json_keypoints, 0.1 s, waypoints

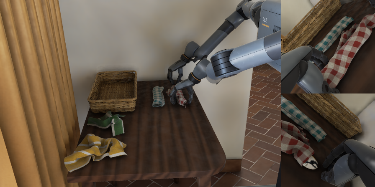R 418 -526 24, 0 0 -100, 100 -1 0, 8, tips 17 34 124, 25 59 125, 6 59 125, -14 59 121. L 419 -266 18, 1 0 -100, -94 34 0, 58, tips 16 -10 124, 27 -84 124, 6 -84 124, -16 -84 121. Base. Camera 647 1064 648, -1 -92 -40, -100 3 -4
{"right": {"points": [417.8, -526.7, 143.7, 404.0, -526.2, 23.6, 432.4, -526.4, 23.7], "thumb": [16.6, 34.2, 123.8], "index": [24.6, 59.3, 124.7], "middle": [5.6, 58.9, 125.1], "ring": [-13.7, 59.3, 121.4]}, "left": {"points": [418.1, -265.9, 138.2, 382.2, -252.4, 18.0, 455.6, -278.6, 18.4], "thumb": [16.5, -9.5, 123.5], "index": [26.9, -83.9, 124.5], "middle": [5.6, -83.9, 124.3], "ring": [-15.9, -84.3, 121.0]}, "base": [0.0, 0.0, 0.000]}

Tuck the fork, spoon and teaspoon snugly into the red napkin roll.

{"right": {"points": [417.8, -526.5, 141.9, 404.2, -526.2, 21.9, 432.2, -526.4, 22.0], "thumb": [17.0, 34.9, 123.2], "index": [24.9, 58.4, 124.7], "ring": [-13.2, 59.3, 121.4]}, "left": {"points": [417.9, -266.0, 135.7, 381.7, -252.2, 15.7, 454.7, -278.3, 15.7], "thumb": [16.7, -9.8, 123.5], "index": [27.2, -84.4, 124.4], "ring": [-16.3, -83.8, 121.1]}}
